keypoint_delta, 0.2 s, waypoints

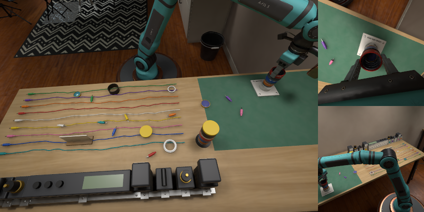R 532 548 507, 0 100 0, 81 0 59, 58. Base. Camera 1432, -4 85 52, 100 5 0

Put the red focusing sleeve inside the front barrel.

R501507500505499506493499496 B500500500
